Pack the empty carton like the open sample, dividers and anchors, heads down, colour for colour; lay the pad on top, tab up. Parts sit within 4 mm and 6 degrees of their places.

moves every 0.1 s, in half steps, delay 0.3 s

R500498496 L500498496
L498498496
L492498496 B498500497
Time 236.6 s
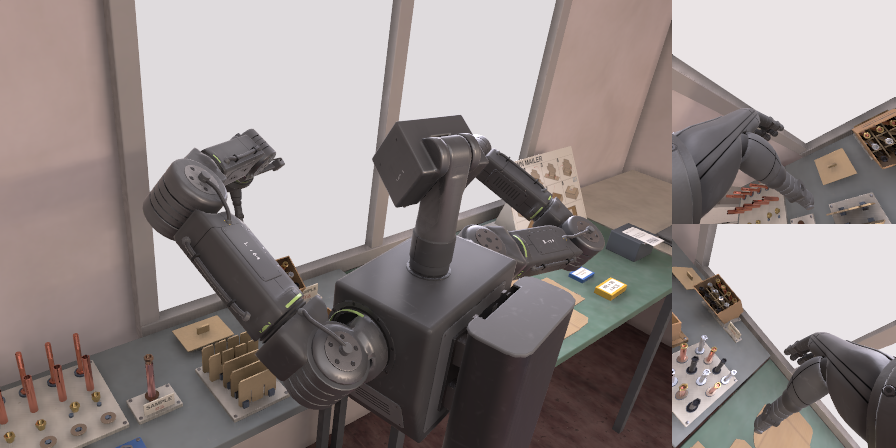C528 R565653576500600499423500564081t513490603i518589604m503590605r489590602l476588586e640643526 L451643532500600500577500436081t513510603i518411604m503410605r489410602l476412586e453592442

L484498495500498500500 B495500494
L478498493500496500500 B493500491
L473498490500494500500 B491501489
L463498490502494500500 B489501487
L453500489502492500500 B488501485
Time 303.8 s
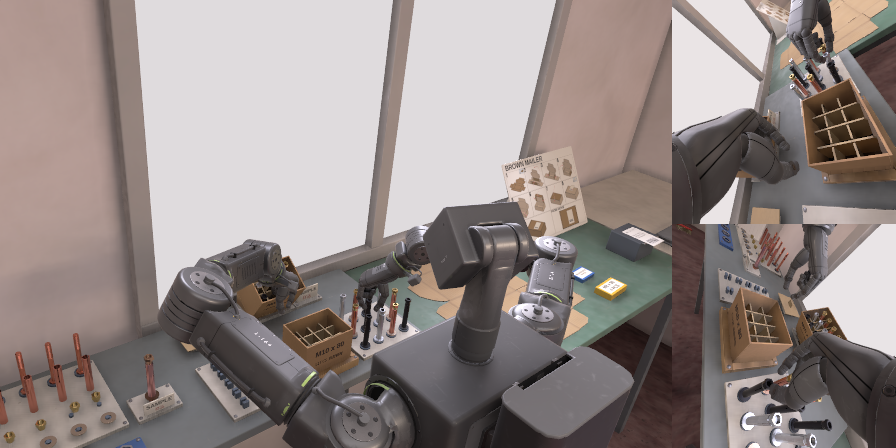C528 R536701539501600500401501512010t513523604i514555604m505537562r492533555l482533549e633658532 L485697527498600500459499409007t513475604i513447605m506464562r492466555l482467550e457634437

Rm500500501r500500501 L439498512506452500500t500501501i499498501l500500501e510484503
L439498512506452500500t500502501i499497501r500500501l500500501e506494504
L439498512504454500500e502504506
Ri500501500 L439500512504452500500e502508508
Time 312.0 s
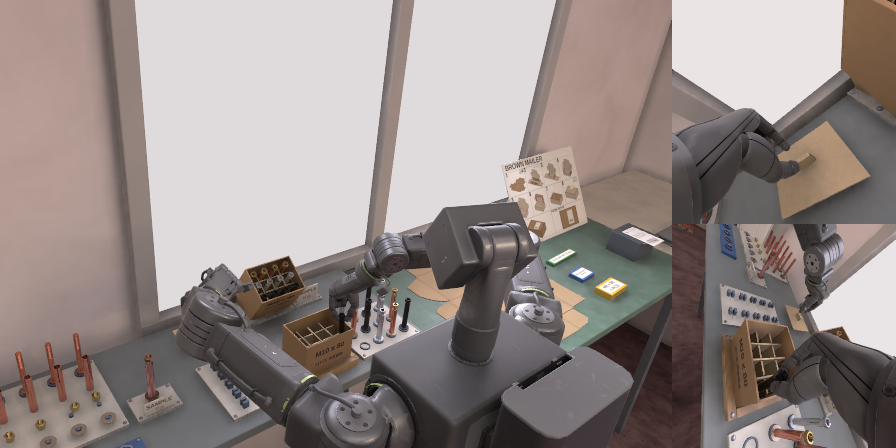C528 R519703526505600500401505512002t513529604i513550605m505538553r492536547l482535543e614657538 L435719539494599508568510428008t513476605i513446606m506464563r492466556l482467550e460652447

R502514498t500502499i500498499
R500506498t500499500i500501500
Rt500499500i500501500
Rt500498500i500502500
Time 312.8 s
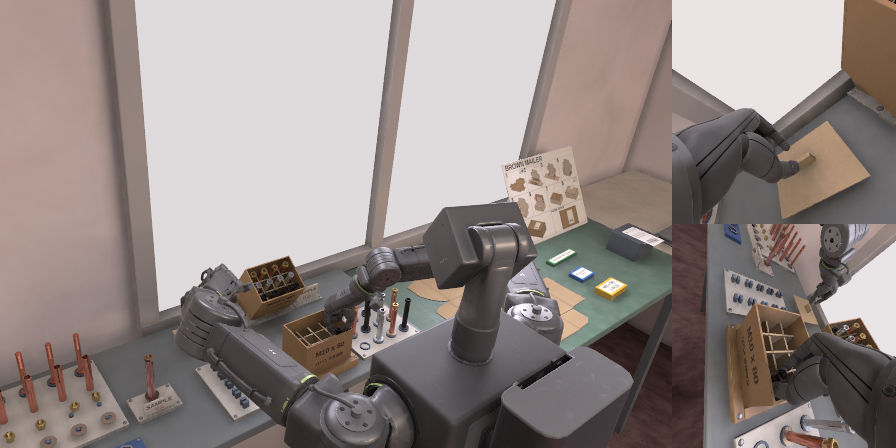C528 R518712526508600500401508512005t513527604i513552605m505538553r492536547l482535543e611661538 L435719539494599508568510428008t513476605i513446606m506464563r492466556l482467550e460652447

R504490496
R508478497e506482500
R508458497
R510444499t500496500i500504500m500500501r500499501l500500501
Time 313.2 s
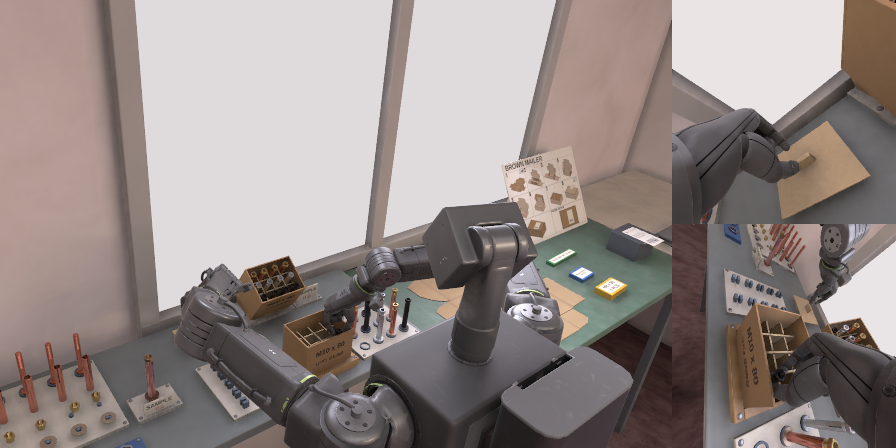C528 R518712526508600500401508512007t513526604i513553605m505538553r492536547l482535543e611661538 L435719539494599508568510428008t513476605i513446606m506464563r492466556l482467551e460652447

R511436509m500501503r500499504
R520440525500500502500m500500504r500499503l500498504
R535452554500500504500m500499506r500498503l500499503
R553466581500500508500m500498504r500498503l501499504
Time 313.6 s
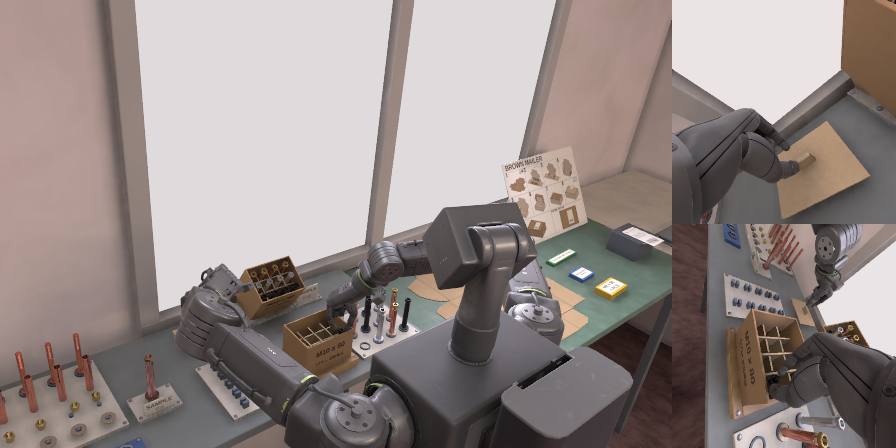C528 R519707526508600500401508512009t513524604i513553605m505538553r492536548l482535543e612658538 L435719539494599508568510428008t513476605i513446606m506464563r492466556l482467550e460652447

R566482602501500510500t500500501m500500502l501499503
R570496607501500510500m500500502r500501503l501499503
R562508598
R551516581502500506500m500499502r500500501l500500501
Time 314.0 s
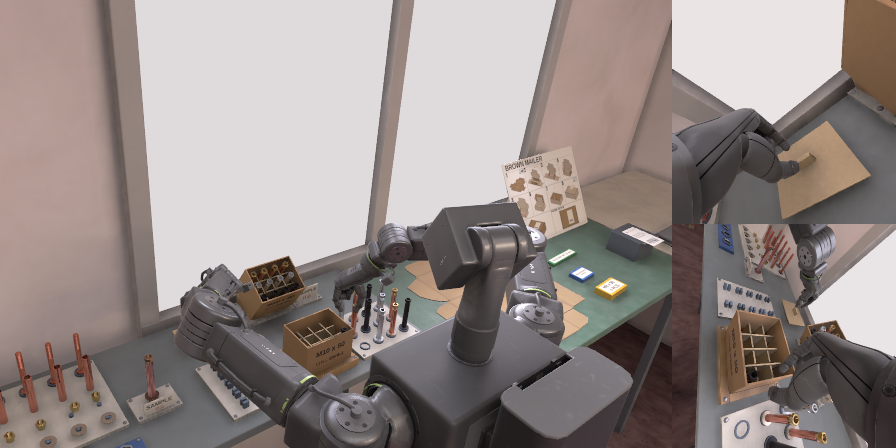C528 R524698534506600500401506512012t513522604i513557605m505537559r492533552l482534547e619655537 L435719539494599508568510428008t513476605i513446606m506464563r492466556l482467551e460652447

R537520556m500500501r500500501
R524516536m500500501
R513510517
hold
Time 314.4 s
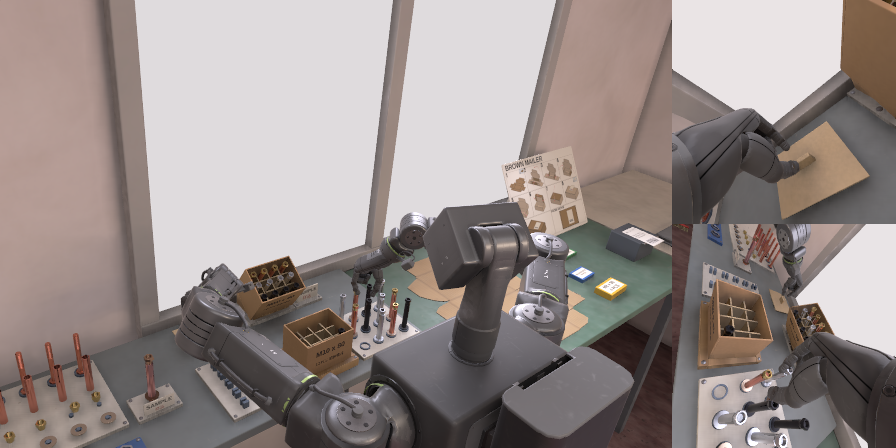C528 R534699550501600500401501512012t513522605i513557605m505537561r492534555l482533550e630658533 L435719539494599508568510428008t513476605i513446606m506464563r492466556l482467550e460652447

hold
hold
hold
R498510496e494494504
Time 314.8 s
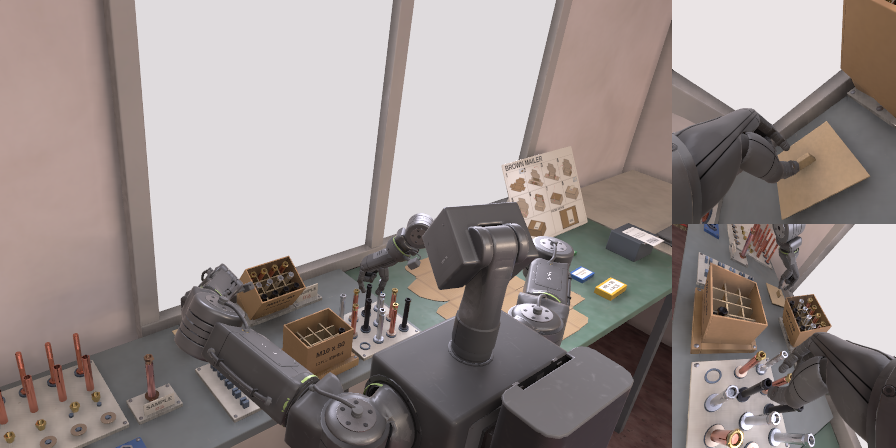C528 R537701556500600500401500512012t513522605i513557605m505537562r492534555l482533550e632659532 L435719539494599508568510428008t513476605i513446606m506464563r492466556l482467550e460652447

R498524496500502500500e494502502
R498536496e496506502
R498544496
R498540496
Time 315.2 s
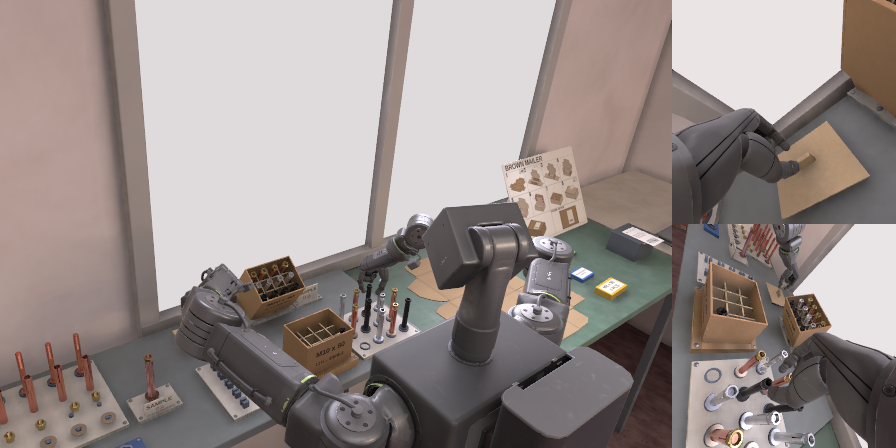C528 R537701556500600501401500512012t513522605i513557605m505537562r492534555l482533550e632659532 L435719539494599508568510428008t513476605i513446606m506464563r492466556l482467550e460652447

R500532496
R500516496500500500500
hold
hold
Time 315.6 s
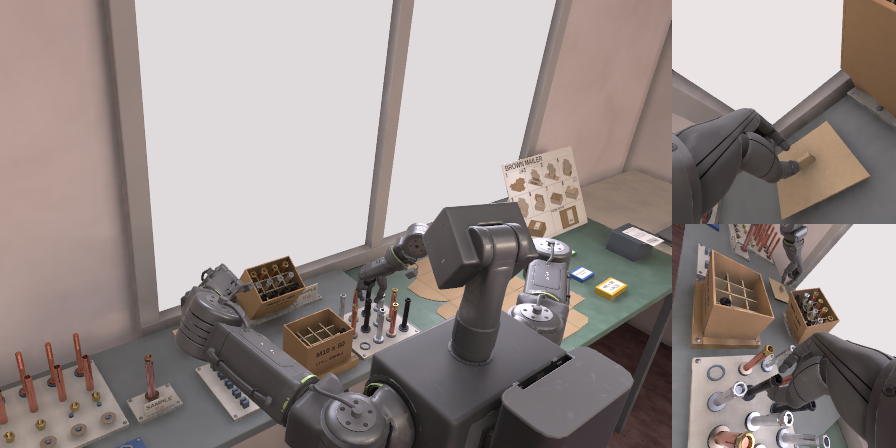C528 R537708555500600500401500513012t513522605i513557605m505537562r492534555l482533550e631660533 L435719539494599508568510428008t513476605i513446606m506464563r492466556l482467550e460652447

R500500498t500504500i500498500
Rt500506500i500496500
Rt500506500i500496500
Rt500506500i500495500
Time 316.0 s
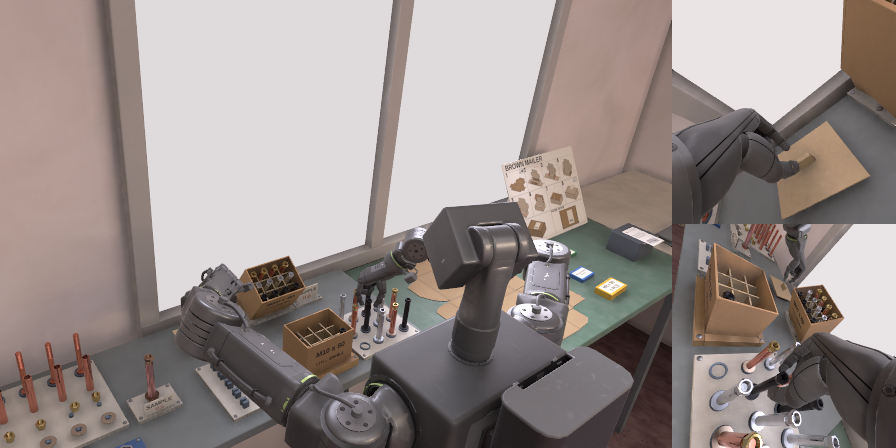C528 R537710555500600500401500513012t513522605i513557605m505537562r492534555l482533550e631661533 L435719539494599508568510428008t513476605i513446606m506464563r492466556l482467550e460652447

Rt500506500i500495500
Rt500502500i500497500
Rt500505498i500496498
Rt501510496i502491497m500500498r500500498l500500498
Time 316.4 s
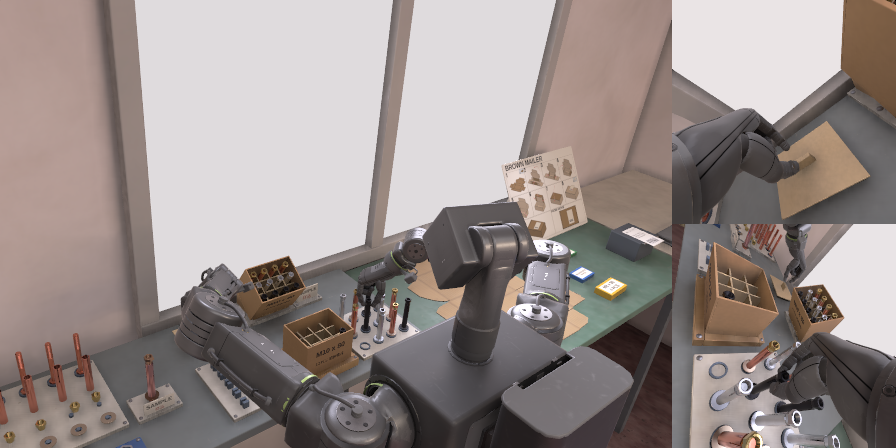C528 R537711555500600500401500513004t513528605i513552605m505537562r492534555l482533550e631661533 L435719539494599508568510428008t513476605i513446606m506464563r492466556l482467551e460652447

R500496498t501511496i502491497m500500497
R500482498i502490497r500500497l501500498
R500462496m500500497l501500498
R498428496r499500498
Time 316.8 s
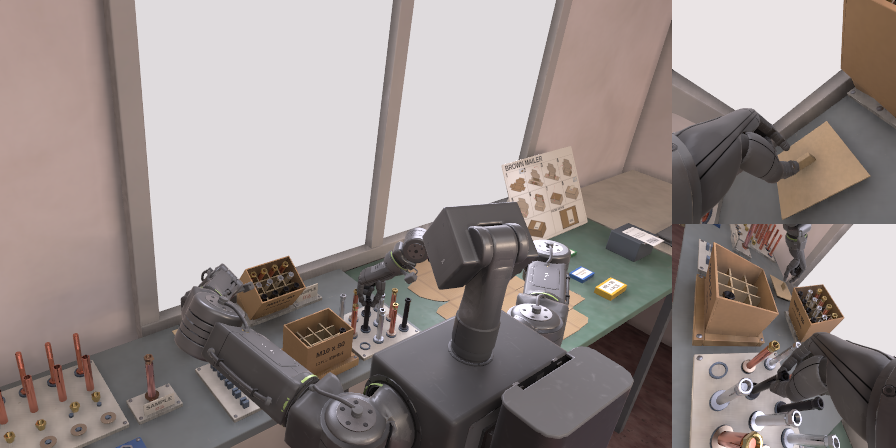C528 R537711555500600500401500513002t513530605i513551605m505537562r492534555l482533550e631661533 L435719539494599508568510428008t513476605i513446606m506464563r492466556l482467550e460652447

R498398496m500500497r499500498l500500498
R493382488500496498500
R485382477500492498500m500500497r500500498l500500498
R471406456500486500500e471466510
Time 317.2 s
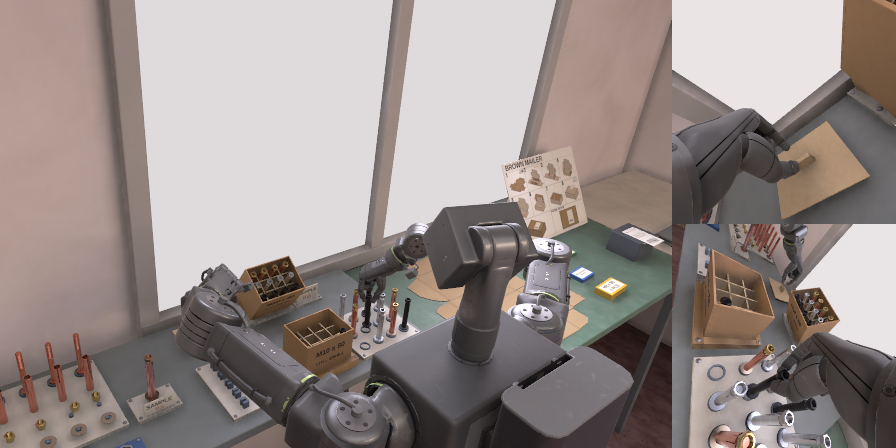C528 R537706555500600500401500513001t513530604i514551605m506537558r492534552l483533547e632659532 L435719539494599508568510428008t513476605i513446606m506464563r492466556l482467551e460652447

R456434435500478500500m500500498r500501498l500501498
R439466412500472500500
R428488397500466500500
R425500391500464500500m500501499r500501499l500501499
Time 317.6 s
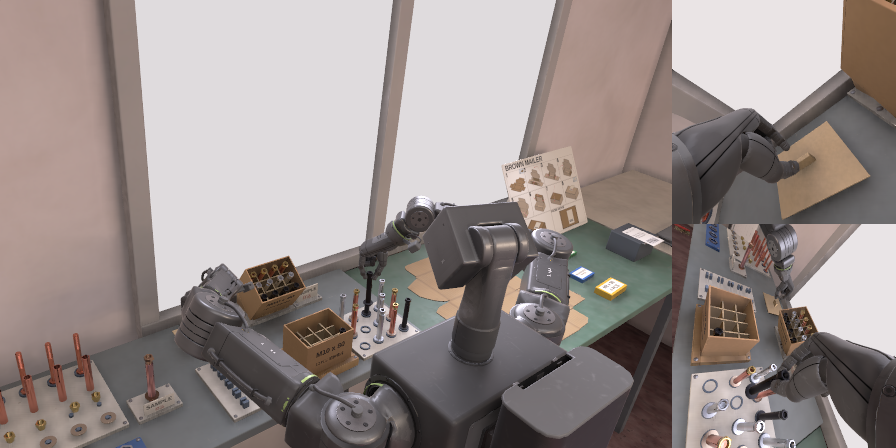C528 R535687553500600500400500509001t513530604i514551605m506537555r492533550l482533545e629654533 L435719539494599508568510428008t513476605i513446606m506464563r492466556l482467550e460652447

R426504393498464500500e423498517
R438504406498470500500e433494512
R449504425498476500500
R465502446500482502500r500501499l500501500
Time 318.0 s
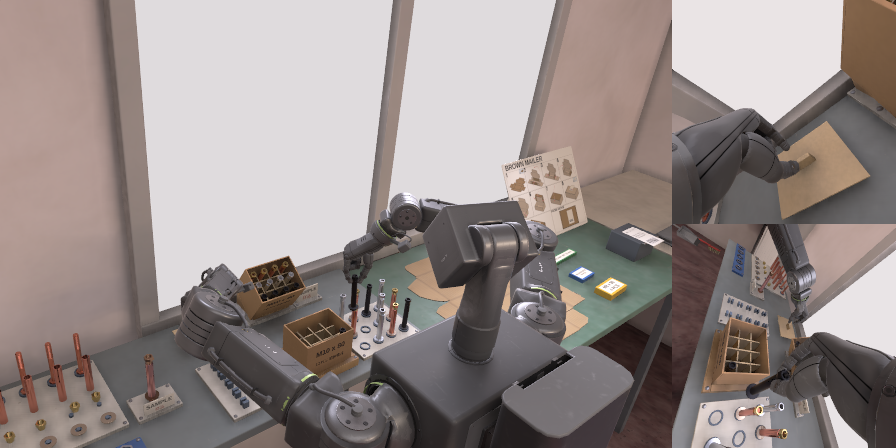C528 R524684537501600501400501492001t513530604i514551605m506537554r492535548l482534543e620652536 L435719539494599508568510428008t513476605i513446606m506464563r492466556l482467550e460652447

R476500464500488502500
R487498479
R493500488500496500500
hold
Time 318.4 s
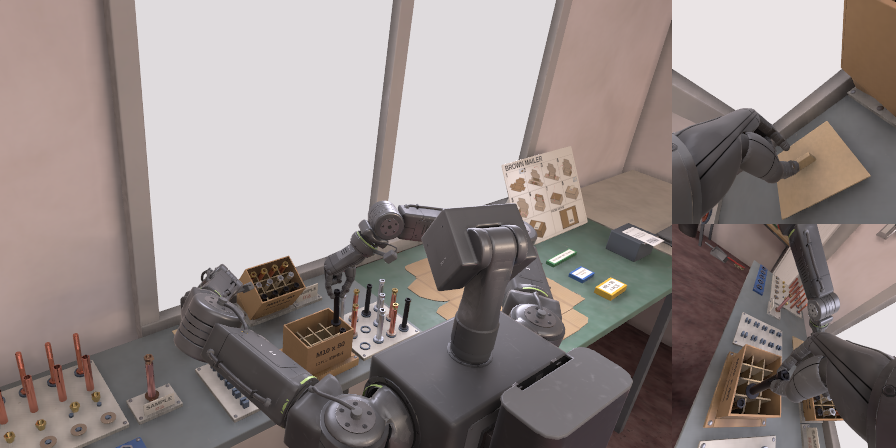C528 R515685524501600500403501476002t513530604i514551605m506538553r492535548l482535543e610651538 L435719539494599508568510428008t513476605i513446606m506464563r492466556l482467550e460652447

hold
hold
hold
hold
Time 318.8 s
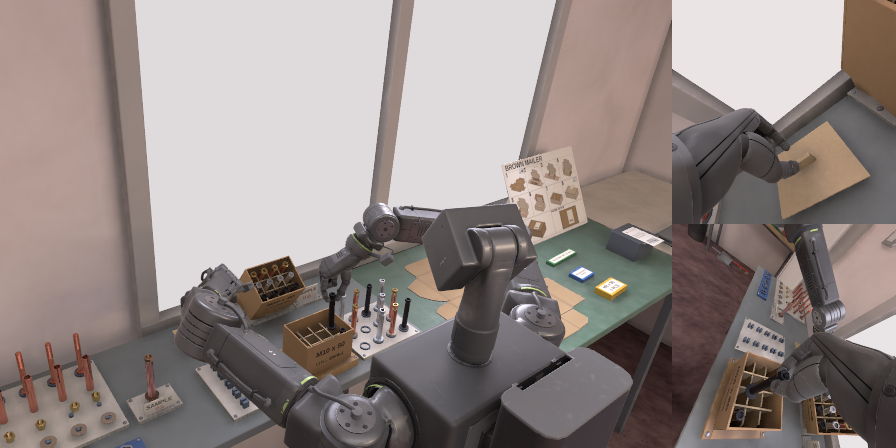C528 R513685521501600500404501473002t513530604i514551605m506538553r492536547l481535543e607651538 L435719539494599508568510428008t513476605i513446606m506464563r492466556l482467550e460652447

R502498498
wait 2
R504508496
R508520495
R508536493
R508546493
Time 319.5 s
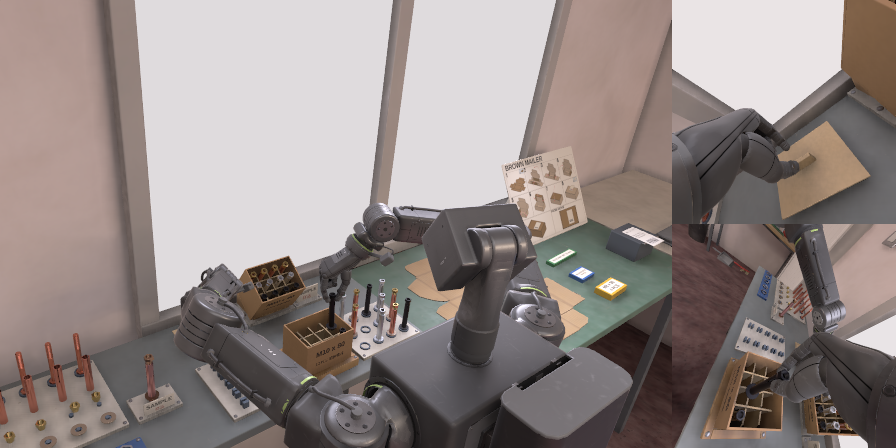C528 R513685521501600500404501473002t513530604i514551605m506538553r492536547l481535543e607651538 L435719539494599508568510428008t513476605i513446606m506464563r492466556l482467550e460652447

R506546492
R504542494
R502532496
R500524496
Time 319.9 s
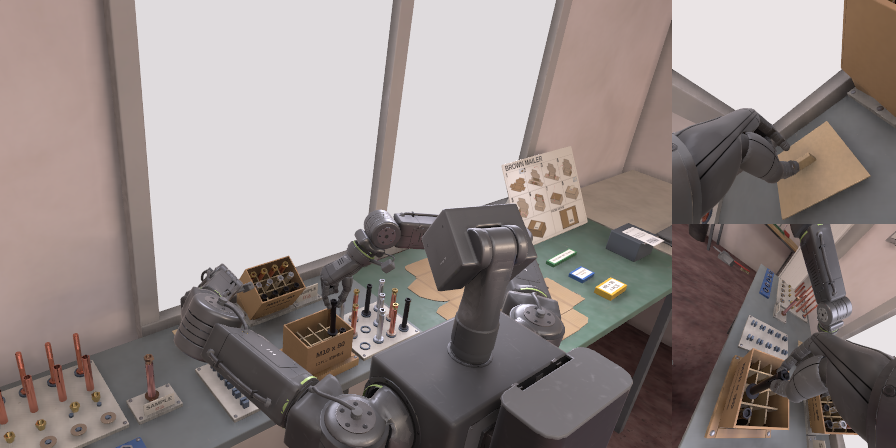C528 R514690521501600500404501473002t513530604i514551605m506538553r492536547l481535543e609654538 L435719539494599508568510428008t513476605i513446606m506464563r492466556l482467550e460652447

R500514496
hold
hold
hold
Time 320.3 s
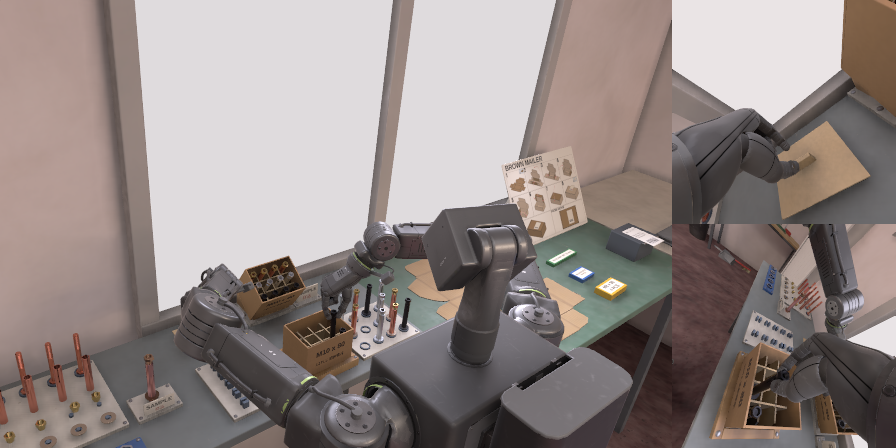C528 R514696520501600500404501473002t513530604i514551605m506538553r492536547l481535543e609657538 L435719539494599508568510428008t513476605i513446606m506464563r492466556l482467551e460652447

R502508500500500502500
R502522500
R502544502498500504500
R502560502498500504500e508528498
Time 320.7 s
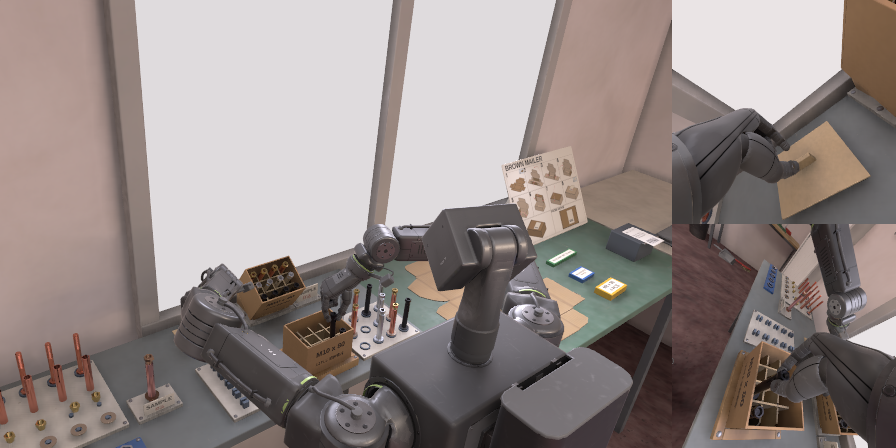C528 R514697520501600500404501473002t513530604i514551605m506538553r492536547l481535543e609657538 L435719539494599508568510428008t513476605i513446606m506464563r492466556l482467550e460652447

R502562502498500504500e506526498
R502556500
R502542498
R500528498t501507498i500492497
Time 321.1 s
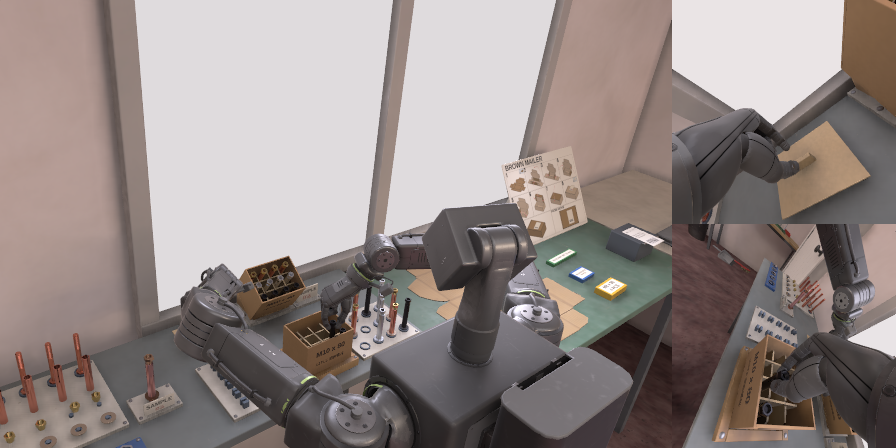C528 R514705521499600499404498473002t513530604i514551605m506538553r492536547l481535543e611660538 L435719539494599508568510428008t513476605i513446606m506464563r492466556l482467550e460652447

R500514498t500502499i500497499
Rt500499500i500501500
Rt500499500i501502500
Rt500499500i500502500
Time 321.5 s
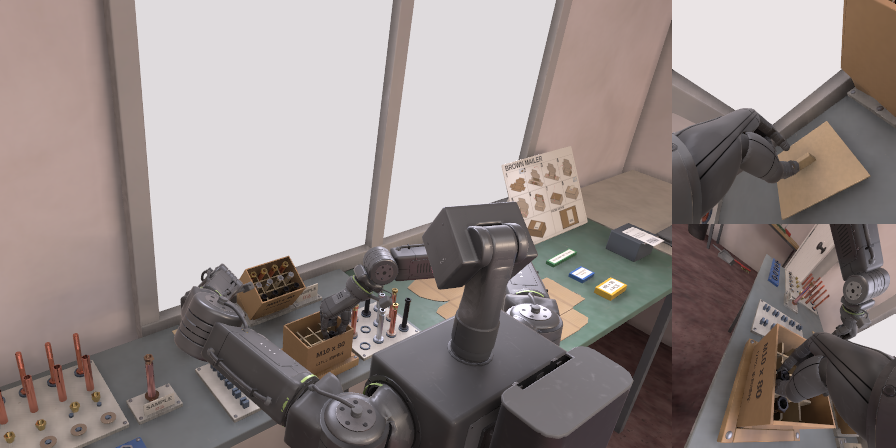C528 R514712521498600498404498473002t513530605i513551605m506538553r492536547l481535543e611663538 L435719539494599508568510428008t513476605i513446606m506464563r492466556l482467550e460652447

Rt500498500i500502500
Rt500497500
hold
R502496496i500499500
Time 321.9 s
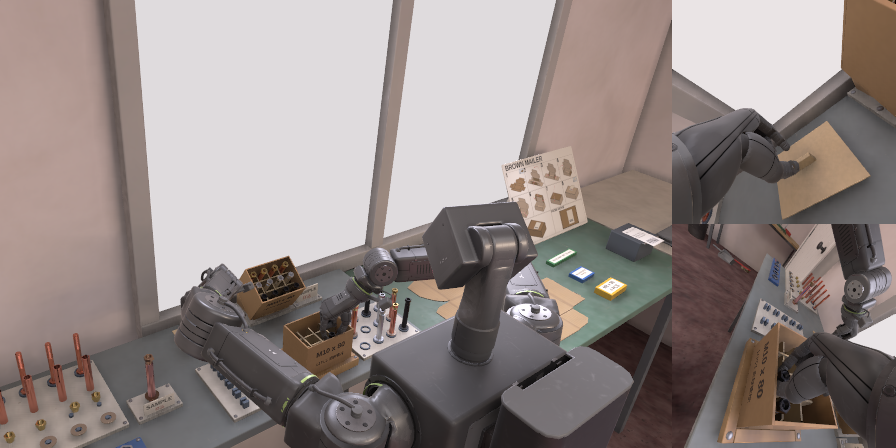C528 R514712521498600499404498473005t513528605i513554605m506538553r492536547l481535543e611664538 L435719539494599508568510428008t513476605i513446606m506464563r492466556l482467550e460652447

R502484496i500499500
R502470498
R500450498t501498500
R502438502500502500500t501496500i500502500
R509438517500506500500t500496500i500503500m500499504r500498502l500500502
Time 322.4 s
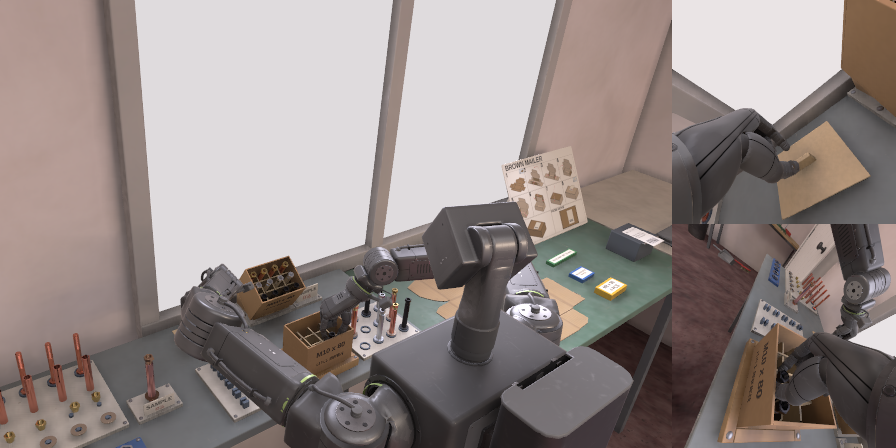C528 R515711521498600499404498473007t513526604i513554605m506538553r492536547l481535543e611663538 L435719539494599508568510428008t513476605i513446606m506464563r492466556l482467550e460652447

R520446539500510500500i499503500m500498506r500498506l501498504
R534462568500518500500m500499506r500500504l501498505
R546474593500524498500m500500505r500500503l500499503e545486493
R551484607502528498500m500500502r500500502l500500502e547488491
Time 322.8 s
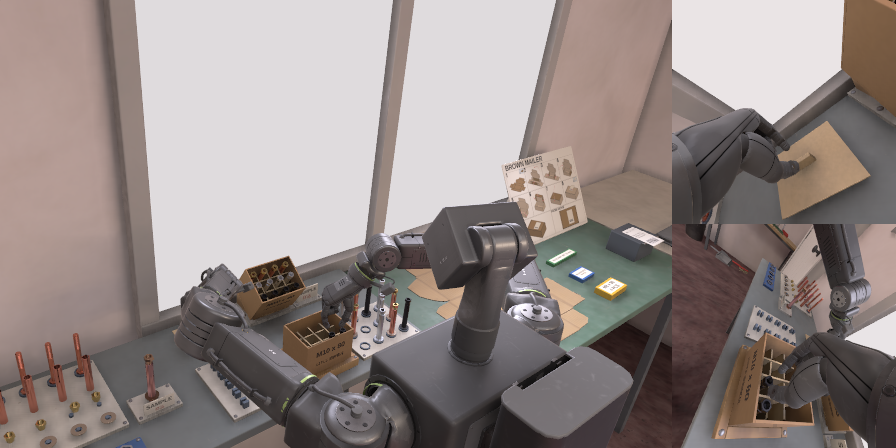C528 R515702523498600499403497474011t513523604i513556605m506537555r492535548l481535544e612660538 L435719539494599508568510428008t513476605i513446606m506464563r492466556l482467550e460652447

R555490614502528498500m500500502
R555494616502528498500r500500502l500500501
R555496616502528498500l500500501
R555500614502528498500r500500502
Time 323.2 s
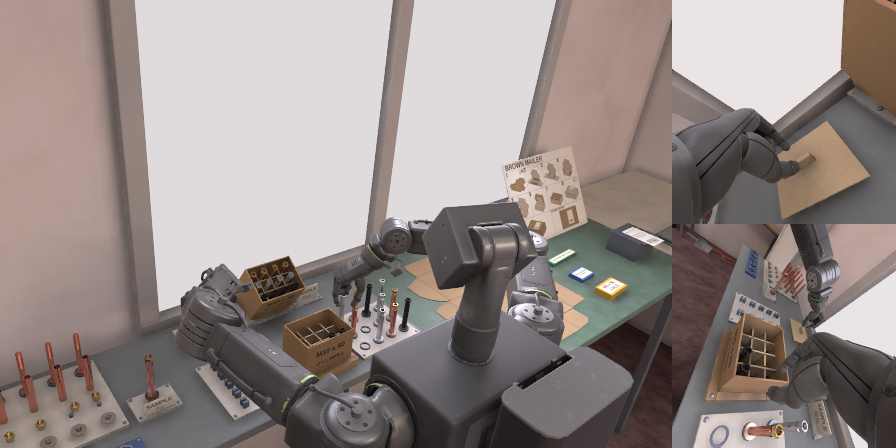C528 R522698538498600499401498487012t513522604i513557605m506536561r492534553l482534548e619658537 L435719539494599508568510428008t513476605i513446606m506464563r492466556l482467550e460652447

R553506610502526498500m499501501l501499501
R546514595500520498500
R537518576500516498500
R527518552
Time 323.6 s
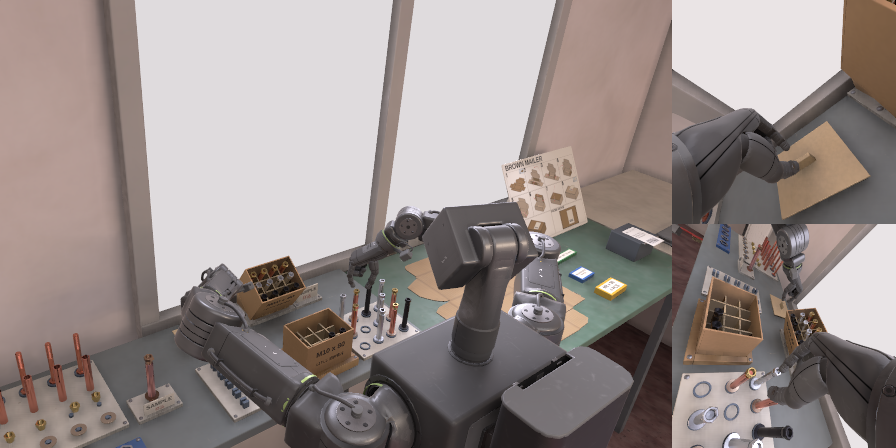C528 R531697558499600499400499503012t513522604i513557605m506536562r492534555l482534549e625658535 L435719539494599508568510428008t513476605i513446606m506464563r492466556l482467550e460652447

R516516533e496498502
R509510515e498498500
hold
hold
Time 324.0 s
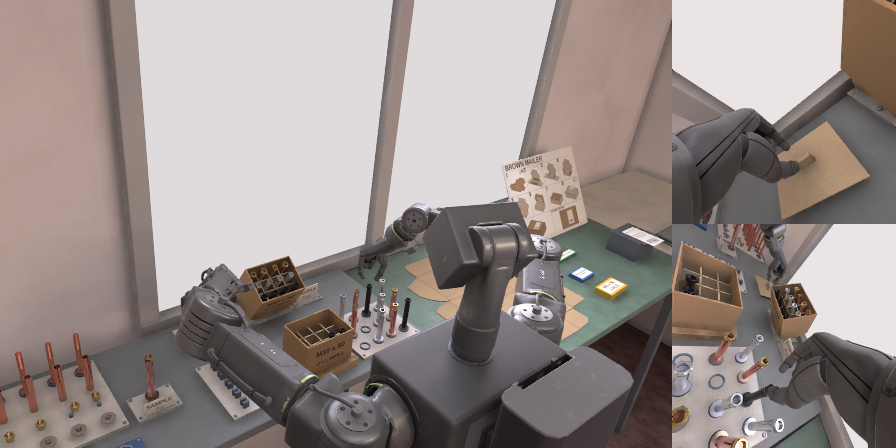C528 R537700570499600499401500512013t513522604i513557605m505537562r492534556l482533550e626659534 L435719539494599508568510428008t513476605i513446606m506464563r492466556l482467550e460652447

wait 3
R498498498
hold
hold
R498496496
hold
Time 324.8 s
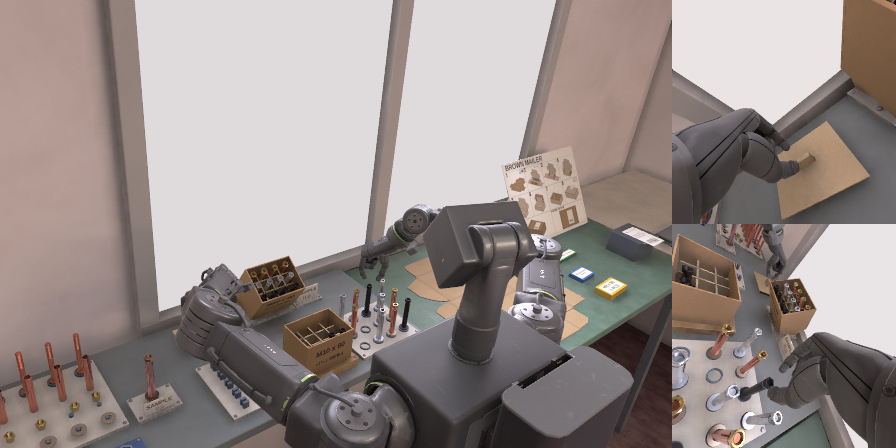C528 R538701572500600500401500512013t513522604i513557605m505537562r492534556l482533550e626659534 L435719539494599508568510428008t513476605i513446606m506464563r492466556l482467550e460652447

hold
hold
R500510498
R500524498502500498500
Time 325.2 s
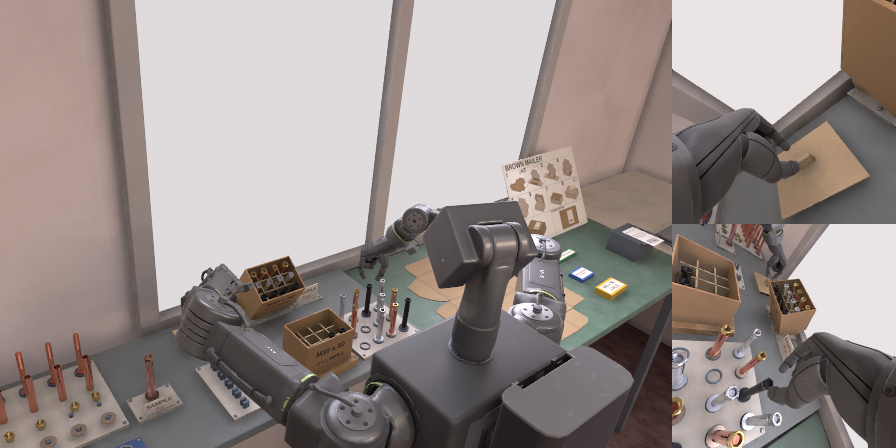C528 R538701572500600500401500512013t513522604i513557605m505537562r492534556l482533550e626659535 L435719539494599508568510428008t513476605i513446606m506464563r492466556l482467550e460652447

R500538498
R498542498
R500538498
R500528498
R500516496
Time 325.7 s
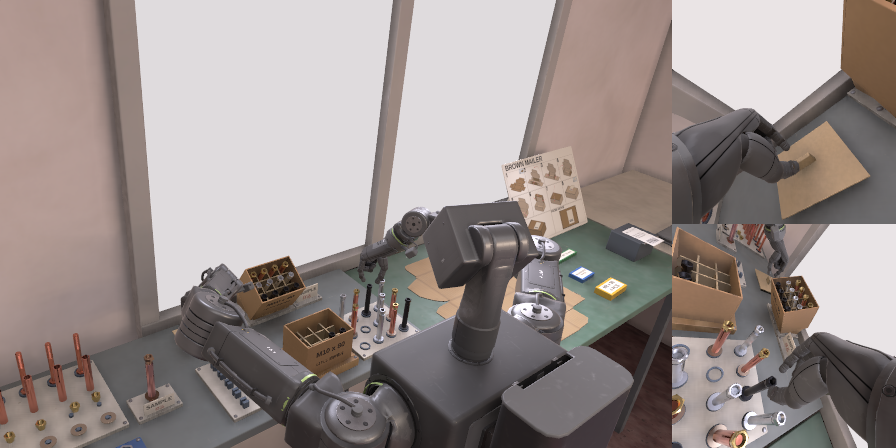C528 R538704572500600500401500512013t513522604i513557605m505537562r492534556l482533550e626660535 L435719539494599508568510428008t513476605i513446606m506464563r492466556l482467550e460652447

hold
hold
Rt499503500i500497500
Rt499505500i500494500
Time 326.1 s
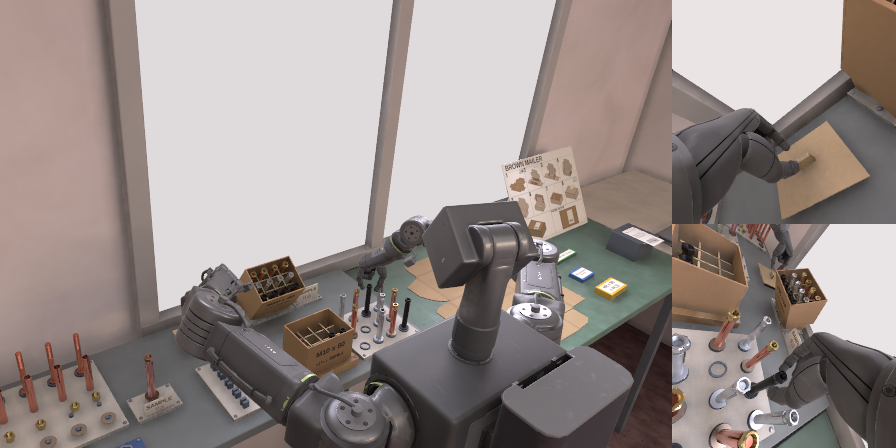C528 R538710572501600500401500512013t513522604i513557605m505537562r492534556l482533550e626662535 L435719539494599508568510428008t513476605i513446606m506464563r492466556l482467550e460652447

hold
Rt500505500i500494500
Rt500504500i501494500
Rt500504500i501494500
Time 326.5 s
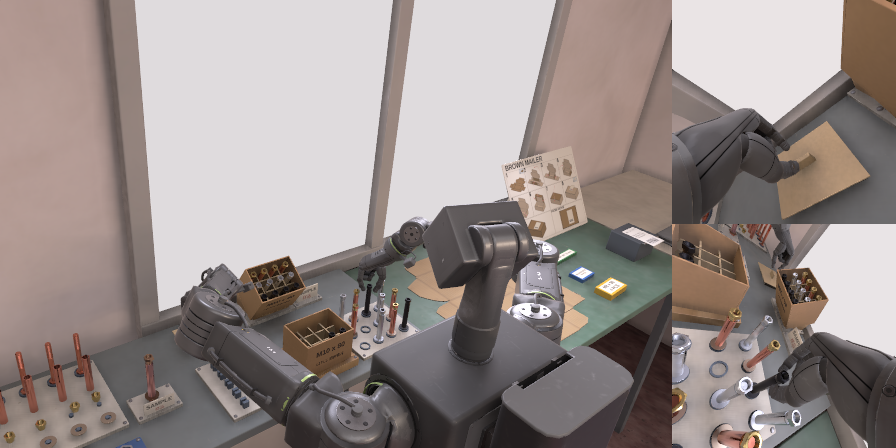C528 R538711572500600500401500512008t512525605i513554606m505537562r492534556l482533550e626662535 L435719539494599508568510428008t513476605i513446606m506464563r492466556l482467550e460652447

Rt501503499i501495498
Rt501508497i501492496m500500498r500500498l500500498
R500496498t501511496i501491496m500500497
R500482498t501512496i501491497r500500497
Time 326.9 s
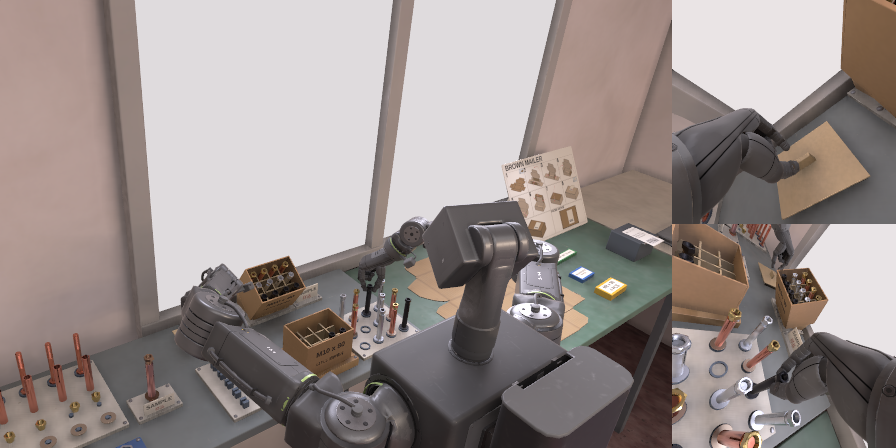C528 R538710572500600500401500512004t512527605i513550606m505537563r492534556l482533550e626662535 L435719539494599508568510428008t513476605i513446606m506464563r492466556l482467550e460652447

R500462498t501511497m500500497l501500498
R498430496t501510497r500500498
R498402494i502490496m500500497r500500498l500500498
R495384488e492460503 Le504504504
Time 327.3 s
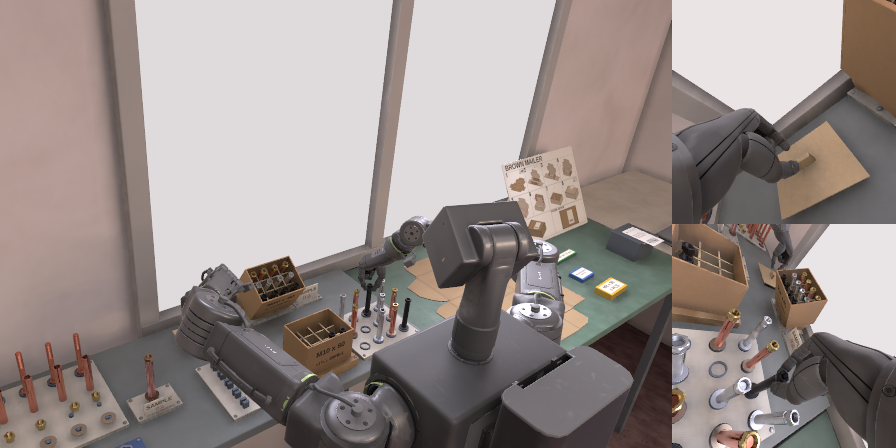C528 R538709572500600500401500512002t512528604i513549605m505537560r492534553l482533548e626662535 L435719539494600508568510428008t513476605i513446606m506464563r492466556l482467550e460652447

R488382475500496500500i502490497m500500498r500500498l500500498e488456503
R475404452500492500500m500500498r500500498
R462430430500486500500
R450462407500482500500m501500498r500501498l500501499
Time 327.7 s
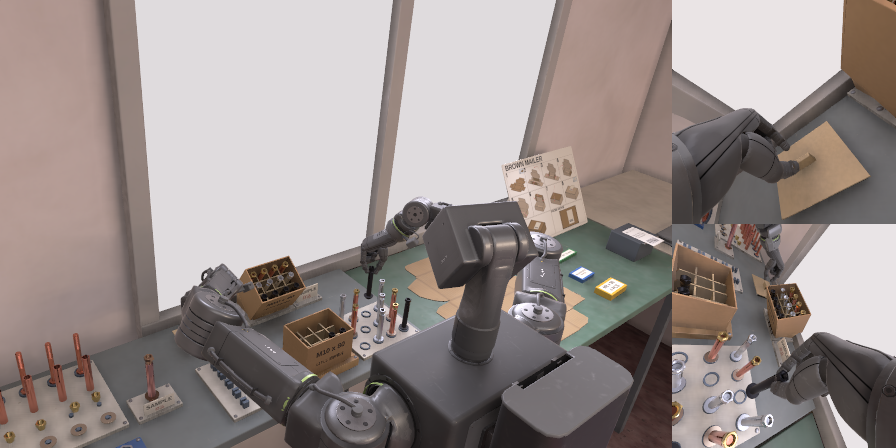C528 R537694571500600500401500512002t512529604i514549605m505537557r492534551l482533546e626658535 L435719539494599508568510428008t513476605i513446606m506464563r492466556l482467550e460652447

R441484392500478500500
R435498384500476500500t502510497m500500498l500501499
R433504380498474500500
R433504378498474500500r499501499l500501499e449494511
